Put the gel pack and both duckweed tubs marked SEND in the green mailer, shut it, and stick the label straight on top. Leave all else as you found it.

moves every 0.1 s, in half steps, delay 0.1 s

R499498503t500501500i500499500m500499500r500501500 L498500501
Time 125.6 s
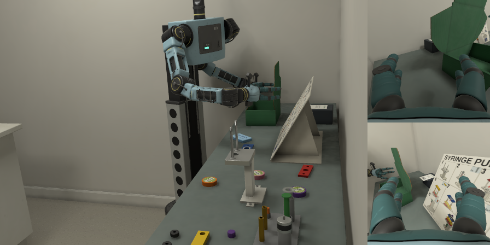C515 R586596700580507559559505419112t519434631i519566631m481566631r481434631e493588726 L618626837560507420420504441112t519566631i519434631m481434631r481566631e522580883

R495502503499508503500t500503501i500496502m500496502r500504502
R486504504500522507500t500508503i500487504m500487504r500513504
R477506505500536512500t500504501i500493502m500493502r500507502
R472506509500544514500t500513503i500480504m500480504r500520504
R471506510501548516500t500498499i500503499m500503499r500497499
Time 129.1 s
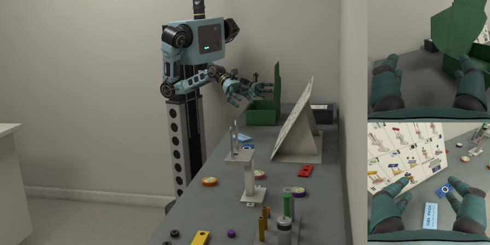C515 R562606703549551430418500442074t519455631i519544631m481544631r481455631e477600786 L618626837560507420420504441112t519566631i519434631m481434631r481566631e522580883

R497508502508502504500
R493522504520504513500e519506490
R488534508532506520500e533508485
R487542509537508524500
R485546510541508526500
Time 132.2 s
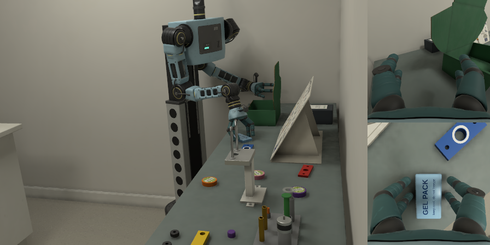C515 R558648705518592467412500452058t519464631i519538631m481538631r481462631e492603775 L618626837559507420420504441112t519566631i519434631m481434631r481566631e522580883

Rt500505500i500495500m500495500r500505500
Rt500501500i500499500m500499500r500501500
Rt500503500i500496499m500494499r500506499
Rt500505499i500490498m500488498r500512498
Rt500508498i500487497m500485497r500515497
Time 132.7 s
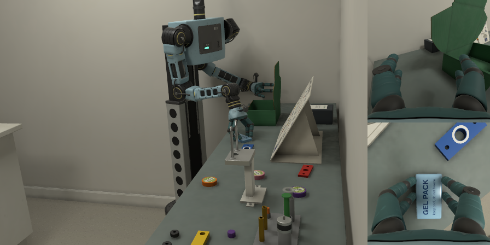C515 R558648705518592467412500452041t519471631i519528631m481534631r481466631e492603775 L618626837559507420420504441112t519566631i519434631m481434631r481566631e522580883

hold
Rt500497501i500505501m500495500r500505500
Rm500494500r500506500
Rm500493500r500507500
Rm500491500r500508500
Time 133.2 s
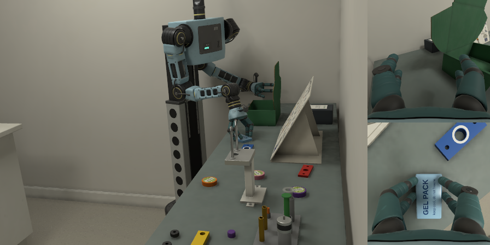C515 R558648705518592466412500452041t519471631i519528631m481534632r481466631e492603775 L618626837559507420420504441112t519566631i519434631m481434631r481566631e522580883

Rm500490499r500509499
Rm500489498r500510499
Rm500489498r500511499
R500498500m500488498r500512499 L496494498
R498486501m500487498r500513498 L487474480
R497470502r500514498 L475450462e471466503
R494444509m500486497r500515497e499500498 L464440449496506498500e472460516
R494424516502498499500m500485497r500516497 L458440447491512497500e482464519
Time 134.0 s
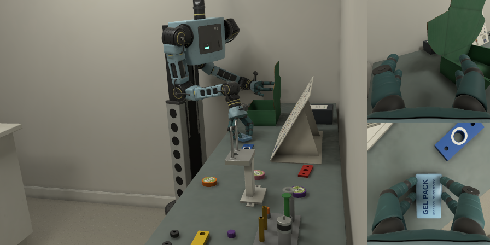C515 R558644705518592466412500452042t519471631i519529631m481533632r481466632e492603775 L615621833559507420419504441112t519566631i519434631m481434631r481566631e518576884

R503416534504494499500m500484497 L456446448485518495500
R515420552508486497500m500483496r500517497 L457448449485520495500
R536434577511474495500r500518496 L458450451485522495500
R552448597516464492500m500482496r500519496 L458450451485522495500
R565456610519456490500m500481496r500520496e509500503 L458452451485522495500
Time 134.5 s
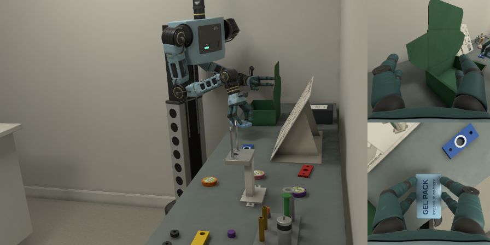C515 R562631715524593473418504443042t519471631i519529631m481533631r481467632e493602777 L607611823549499413413501451112t519566631i519434631m481434631r481566631e516572886

R571462619522452490500e508502490 L461454452485520495500
R571466623522452490500m500480495r500521495e512500490 L470466465488516496500
R571468626522452490500m500479495r500522495e520498494
R570470629518452491500m500478495e518498488
R569472630512454492500m500477494r500523494e519498490
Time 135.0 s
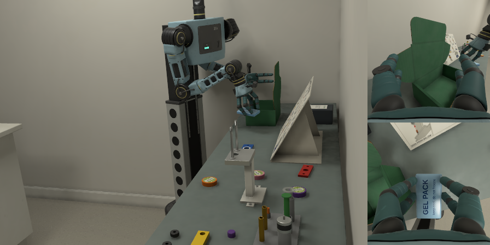C515 R576624739535594495440518422042t519471631i519529631m481533631r481467632e496602776 L601604817541491409409500459112t519566631i519434631m481434631r481566631e516571887

R566474633498458497500r500524494e519498492
R561478637486464500500m500476494r500525493e521498484
R557482637475468502500m500475494e527496482
R553492635469470501500m500474493r500526493e535496472
R547510615472476502500r500527493e533494478
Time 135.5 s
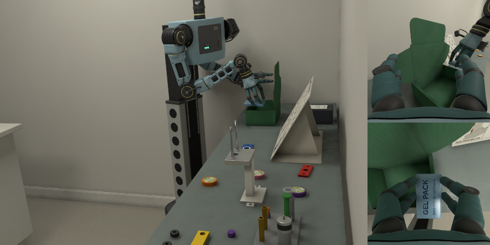C515 R588620764535593495460510409042t519471631i519529631m481533631r481467632e500601773 L601604817540491409409500459112t519566631i519434631m481434631r481566631e516571887

R542532592477480501500m500473493r500527492e531494477
R536560558m500472492r500528492e518496483
R530582531493492500500
R525596510m500471492r500529491
R522600500m500470491r500530491 L499498498
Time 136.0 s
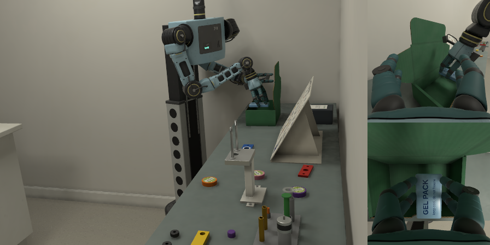C515 R596630776535593488468499405042t519471631i519529631m481533631r481467631e504601770 L601604817540491409409500459112t519566631i519434631m481434631r481566631e516571887

R517594496
R511584495m500469491r500531490
R507564496m500468490r500532490
R502548496t500493500i500508500m500474493r500526492
R501528497t500489500i500511500m500479494r500521494
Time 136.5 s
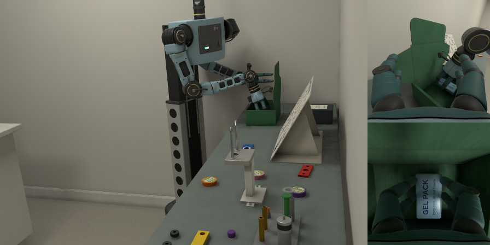C515 R599646775535593488469499405045t519469631i519530631m481533631r481467631e504601770 L601604817540491409409500459112t519566631i519434631m481434631r481566631e516571887

Ri500510500m500480495r500520494
Rm500481495r500519495
Rm500482495r500517495
Rm500483496r500516496
Rm500485496r500515496
Rm500486497r500514497
Rm500487497r500513497
Rm500488498r500512498
Rm500490498r500511498
Rm500491499r500510499
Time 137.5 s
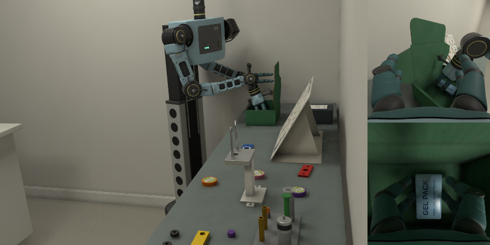C515 R599647775535593488469500405063t519460631i519540631m481534631r481466630e504601770 L601604817540491409409500460112t519566631i519434631m481434631r481566631e516571887

Rm500492499r500508499
Rm500493499r500507500
Rm500494499r500506500
Rm500495500r500505500
Rm500497500r500504500
Rm500498500r500503500
Rm500498500r500502500
Rm500499500r500501500
Rm500501500r500500501
Rr500499500
Rm500502500r500498500
Rm500503500r500498500
Rm500504500r500497500
Rr500497500
Rr500497500
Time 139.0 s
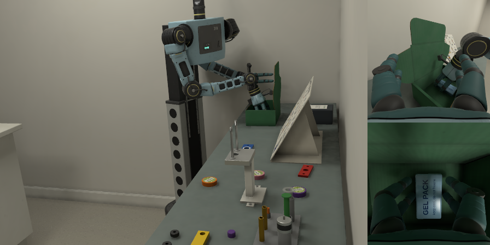C515 R599647775535593488469500405063t519460631i519540631m481539631r481461631e504601770 L601604817540491409409500460112t519566631i519434631m481434631r481566631e516571887

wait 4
L497500499
hold
hold
R498486501
R498468501e501500494
R494446502e501500494
R488426503e501500494
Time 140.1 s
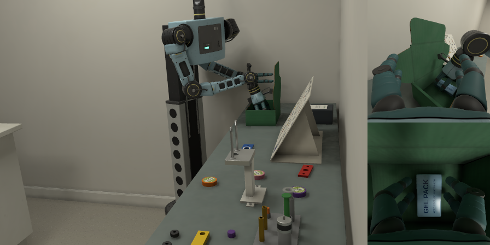C515 R599644775536593488469500405063t519460631i519540631m481540631r481461631e504601770 L601604817540491409409500460112t519566631i519434631m481434631r481566631e516571887

R483406504
R479392502m500501500r500499500
R478388488499500496500
R476390468497500492500t500499500i500501500r500498500
R478396441496500486500m500501500
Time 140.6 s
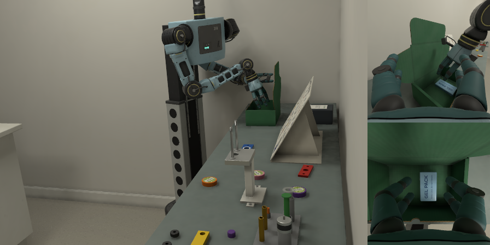C515 R595624774537592488469500405064t519460631i519540631m481540631r481460631e504601770 L601604817540491409409500460112t519566631i519434631m481434631r481566631e516571887

R478402416493500483500t500498500i500502500m500502500r500498500e486502457
R479406399493500478500
R478408390492500477500t500498500i500502500m500502500
R480410389491502475500r500499500
R481410388491502475500i500502500m500502500r500498500
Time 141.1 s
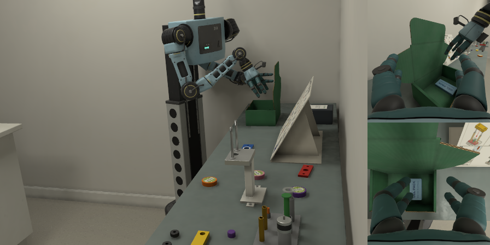C515 R591606757550585484469501405068t519458631i519542631m481542631r481458631e500601761 L601604816540491409409500460112t519566631i519434631m481434631r481566631e516571887

R481410388491500475500t500499500
R481410388491500475500t500498500i500502500m500502500r500498500e488492448
R480410389491500475500e489490447
R480410389491500475500t500498500i500502500m500502500r500498500
R480410389491500475500
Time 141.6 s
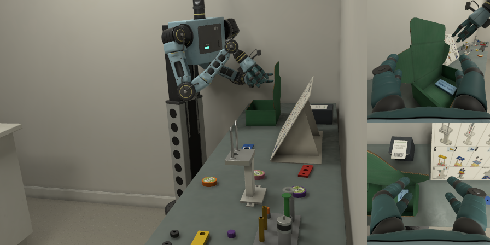C515 R588589735563575480469501405072t519456631i519544631m481544631r481456631e498600752 L601604816540491409409500460112t519566631i519434631m481434631r481566631e516571887

R481414395492500477500
R487436422492502481500
R492462455495502489500
hold
hold
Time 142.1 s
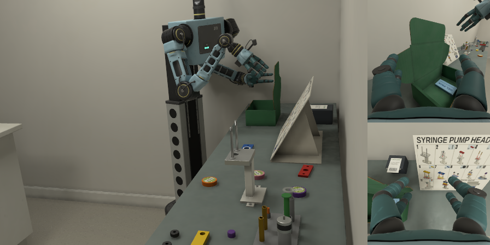C515 R586577721571567477469500405074t519455631i519545631m481545631r481455631e498598746 L601604816540491409409500460112t519566631i519434631m481434631r481566631e516571887

hold
hold
hold
B500498501
B500494503
B500490505
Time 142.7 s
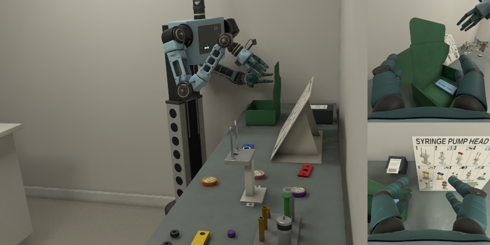C515 R586577721571567477469500405074t519455631i519545631m481545631r481455631e498598745 L601604816541491409409500459112t519566631i519434631m481434631r481566631e515571886

L496498498 B500485507
B501481509
B501476511
B501472513
B501468515
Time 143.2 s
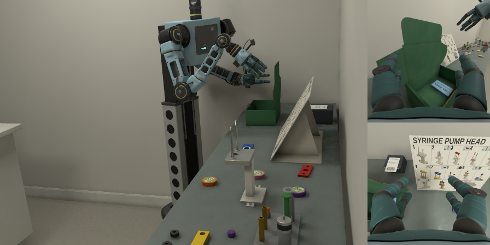C515 R582577715571567479472500404074t519455631i519545631m481545631r481455631e494598737 L594604811544491411410500456112t519566631i519434631m481434631r481566631e506571878

B501464517
B501461518
B501457520
B502453522
B502449524
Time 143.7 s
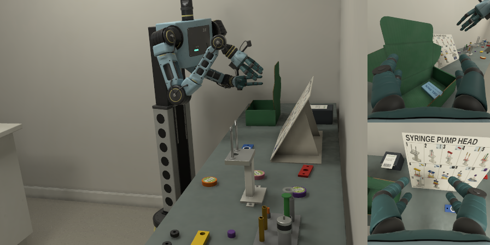C515 R576577704573567484479500402074t519455631i519545631m481545631r481455631e487598720 L582604801550491414413500450112t519566631i519434631m481434631r481566631e489571861

B502447525
B502444526
B502441527
B503438529
B503435530
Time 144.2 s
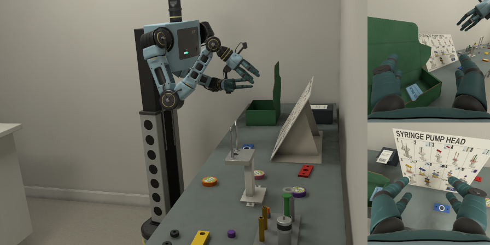C515 R569577687574567491488500401074t519455631i519545631m481545631r481455631e479598694 L565604784558491419419500442112t519566631i519434631m481434631r481566631e468571836

B503433531
B503431532
B503430533
B503428534
B503427534
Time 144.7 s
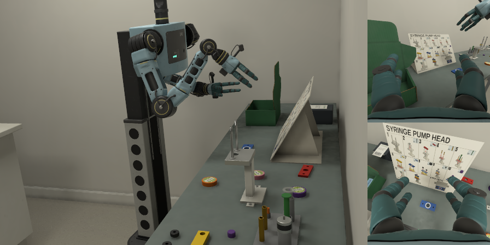C515 R563577666574567500500500400074t519455631i519545631m481545631r481455631e472598663 L548604762567491426426500433112t519566631i519434631m481434631r481566631e445571802

B504426535
B504425535
B504424535
B503424535
B504425536
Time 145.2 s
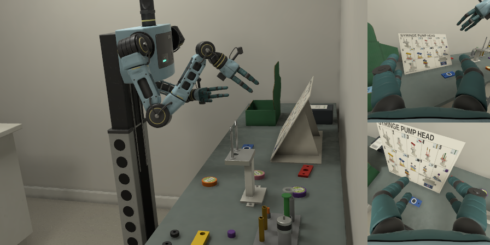C515 R559577643574567509513500401074t519455631i519545631m481545631r481455631e469598628 L532604736576491435435500424112t519566631i519434631m481434631r481566631e425571763

B504425536
B504425535
B503426534
B503428534
B503429533
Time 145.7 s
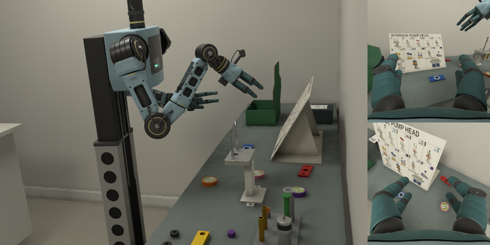C515 R558577620572567519525500403074t519455631i519545631m481545631r481455631e471598594 L519604708583491445445500417112t519566631i519434631m481434631r481566631e410571722

B503430533
B503432532
B503434531
B503436529
B503439528
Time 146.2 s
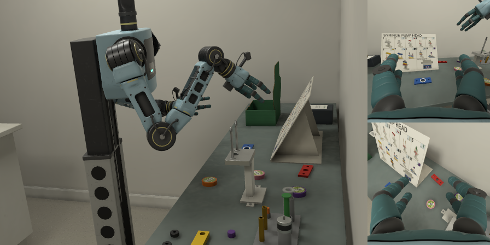C515 R559577598570567527536500407074t519455631i519545631m481545631r481455631e476598563 L511604682589491455455500411112t519566631i519434631m481434631r481566631e401571683

B502442527
B502445526
B502448525
B502451523
B501454521
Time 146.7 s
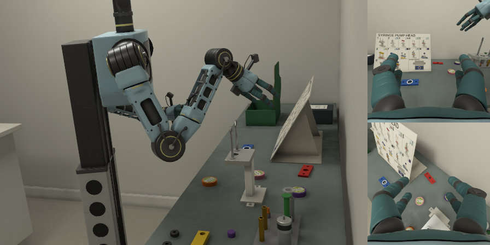C515 R562577582567567533544500410074t519455631i519545631m481545631r481455631e482598539 L506604661593491463463500407112t519566631i519434631m481434631r481566631e396571651

B501458520
B501462518
B501466516
B501470514
B501474512
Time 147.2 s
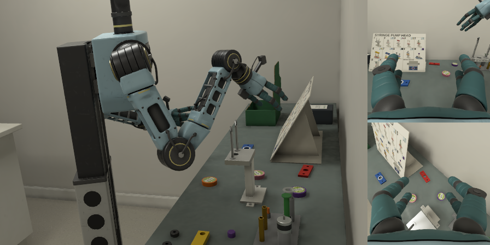C515 R565577570565567537550500413074t519455631i519545631m481545631r481455631e488598522 L505604646595491469469500405112t519566631i519434631m481434631r481566631e395571629

B501478510
B501482508
B500487506
B500491504
hold
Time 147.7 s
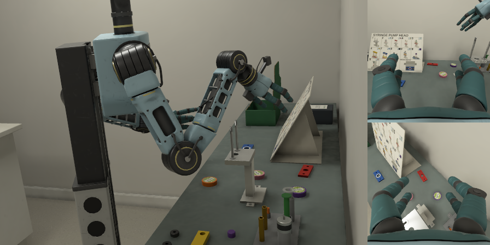C515 R567577565563567539552500415074t519455631i519545631m481545631r481455631e491598515 L504604639596491472472500404112t519566631i519434631m481434631r481566631e395571620

hold
hold
R509536496493492507500 L533512507505502516500t500499501i500502501m500502501r500498501
R521574488485484514500 L568522508510502529500t500495502i500507503m500507503r500493503
R533606481481478522500 L598530510514504543500t500495500i500505500m500505500r500495500
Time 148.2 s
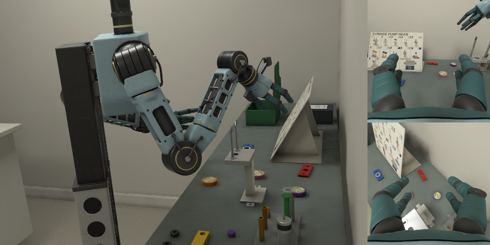C515 R568581565561569539555499416074t519455631i519545631m481545631r481455631e491598514 L508606639596497471471500404112t519565632i519436632m481436632r481564632e396573623

R537618480478474524500 L609534512516502549500
R537612483478476524500 L600530511516502547500
R531604485479476523500 L590522505516500539500t500497499i500502499m500502499r500498499e548526682
R529598486481478522500 L580514495516500535500t500496500i500504500m500504500r500496500
R529604483481478522500 L579514482517500537500t500496500i500504500m500504500r500496500
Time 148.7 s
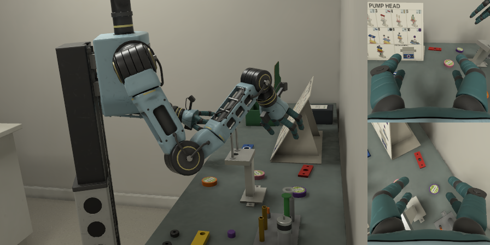C515 R575603562542583537568498427074t519455631i519545631m481545631r481455631e494596511 L527613640591528469468500405101t519558631i519441631m481441631r481559631e402580653

R532612479479476523500 L578520465518500546500t500495500i500504500m500504500r500496500
R535616480478476522500 L575524453520500552500i500504500m500504500r500496500
R531614485480478520500 L570524442519498554500t500496500i500504500m500504500r500496500
R523606495 L563522432518498553500t500497500i500504500m500504500r500496500
R514586503493492507500 L555520420518500553500t500496500i500504500m500504500r500496500
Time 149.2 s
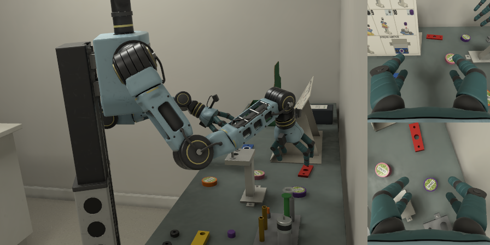C515 R581625559524592530578500438074t519455631i519545631m481545631r481455631e500593511 L541618630577557473466501406089t519552631i519447631m481447631r481553631e422597639

R507556503 L549518408519502550500i500504500m500504500r500496500
R501528502 L545516401519502550500t500497500i500504500m500504500r500496500
L544514397519504550500i500501500m500501500r500499500e641514448
L545516394517504551500t500496500i500504500m500504500r500496500e647506468
L543518398517504551500t500498500i500503500m500503500r500497500e653496488
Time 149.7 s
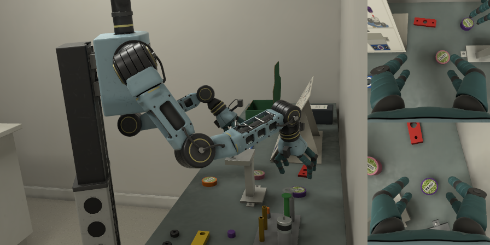C515 R582632559523593529579500439074t519455631i519545631m481545631r481455631e500593512 L550623611554582480464500407080t519548631i519451631m481451631r481549631e448602628

L540528411516504547500t500496500i500507500m500507500r500493500e640488509
L532546436t500499500i500500499m500500499r500500499e599488516
L522554461507502517500t500495500i500505500m500505500r500495500e558490515
L511544481t500501500i500499500m500499500r500501500
Lt500501500
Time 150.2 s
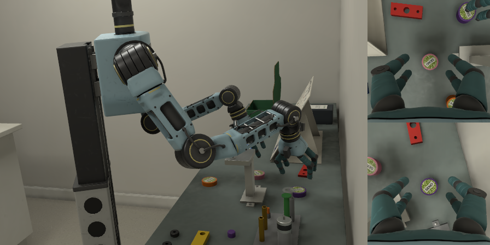C515 R582632559523593529579500439074t519455631i519545631m481545631r481455631e500593512 L556631599535593486463500407071t519543631i519456631m481456631r481544631e466600629

L499510498
hold
hold
hold
hold
hold
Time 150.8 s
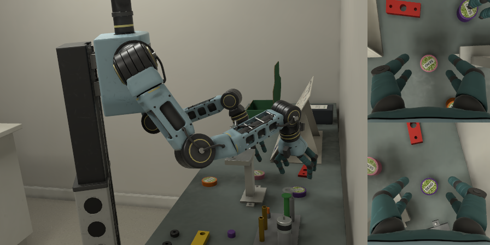C515 R582632559523593529579500439074t519455631i519545631m481545631r481455631e500593512 L556632598535593486463500407074t519545631i519455631m481455631r481545631e466600629

L497498502
R496496501
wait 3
R502532503 L505532497
R507564507 L512562492502498499500
R509580511 L513578491
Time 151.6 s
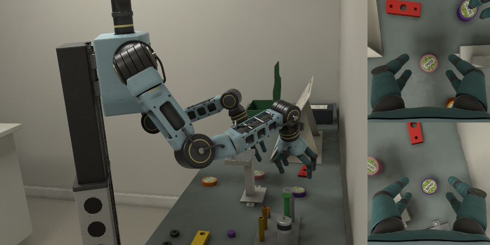C515 R582634559523593529579500439074t519455631i519545631m481545631r481455631e500593513 L556634598535593486463500407074t519545631i519455631m481455631r481545631e466600629

R509576511 L512574492
R506560508 L508558494500500500500
R502546506 L505544497
L503528498
R499514503
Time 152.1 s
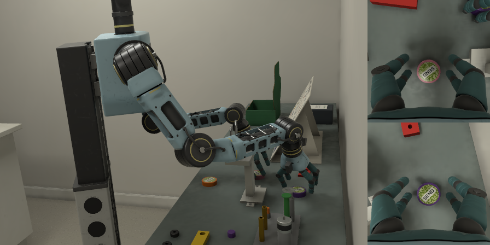C515 R584647561523593530579500439074t519455631i519545631m481545631r481455631e500594515 L559647597535593487463500407074t519545631i519455631m481455631r481545631e467600628

hold
Rt500506500i500494500m500494500r500505500 L498500501t500494500i500505500m500505500r500495500
Rt500512500i500488500m500488500r500511500 Lt500488500i500512500m500512500r500488500
Rt500512500i500488500m500488500r500511500 Lt500488500
Rt500510500i500489500m500489500r500512500 Lt500490500i500512500m500512500r500488500
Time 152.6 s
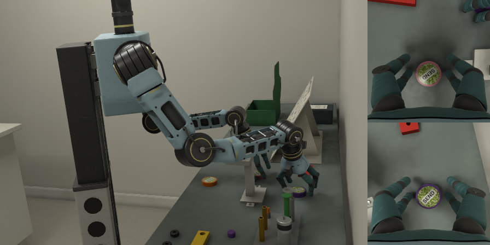C515 R584648561523593529579500439058t519463631i519538631m481538631r481461631e500594516 L559648597535593487463500407059t519537631i519461631m481461631r481539631e467600628

Rt500505500i500495500m500495500r500505500 Lt500495500i500505500m500505500r500495500
Rt500501500i500499500m500498500r500502500 Lt500497500i500505500m500500499r500500499
Rt500502499i500495499m500493499r500507499 Lt500498499i500504499m500506499r500494499
Rt500506499i500490498m500488498r500512498 Lt500495499i500509498m500511498r500489498
Rt500507498i500488497m500485497r500514497 Lt500493498i500511497m500515497r500485497
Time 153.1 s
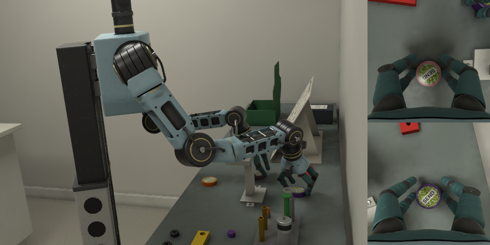C515 R584648561523593529579500439043t519470631i519529631m481533631r481466631e500594516 L559648597535593487463500407042t519529631i519471631m481466631r481534631e467600628

Rt500505499i500492498r500514497 Li500509498
Rt500497501i500506502m500496500r500505500 Lt500503501i500495501m500505500r500496500
Rm500495500r500505500 Lr500495500
Rm500494500r500506500 Lm500506500r500494500
Rm500493500r500508500 Lm500507500r500493500
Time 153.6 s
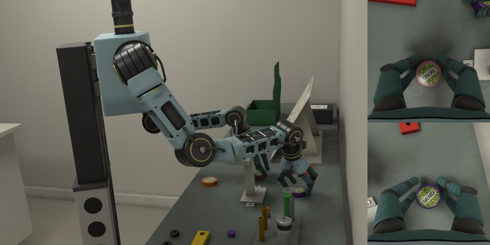C515 R584648561523593529579500439039t519472631i519527631m481534631r481466631e500594516 L559648597535593487463500407038t519528631i519473630m481467631r481533631e467600628

Ri500501500m500492499r500509499 Lt500501500m500508500r500492500
Rm500491499 Lm500509499r500491499
Rm500490499r500510499 Lm500510499r500490499
R497496499m500489499r500511498 L498498501
R497484499r500512498 L498486501m500511498r500489498
R496468498m500488498 L494470502m500512498r500488498
R493442493m500487498r500513498 L491446504m500513498r500487498
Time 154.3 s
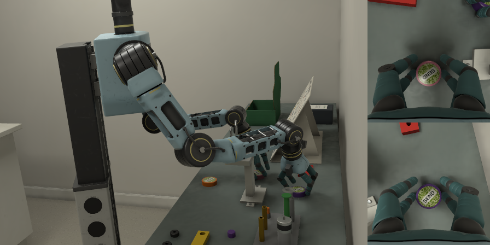C515 R584646561523593529579500439041t519472631i519529631m481533632r481467632e500594515 L559646597535593487463500407041t519529631i519471631m481467632r481533632e467600628

R488418486t500501500i500498500m500493499r500507499 L486426504t500499500i500501500m500507499r500493499
R485400474501504497500t500504499i500493498m500491498r500509498 L485406503500502500500t500495499i500506499m500509498r500491498
R484388461504508495500t500506499i500490498m500488498r500511498e492500459 L488392500500504500500t500493499i500509499m500511498r500489498e518496498
R481380446507516493500t500507498i500488497m500485497r500515497 L497378495500508500500t500493499i500512498m500515497r500485497e536490500
R480376434509520492500t500503500i500495499m500489498r500511498 L505370489500510500500t500498499i500505499m500511498r500489498e559484514
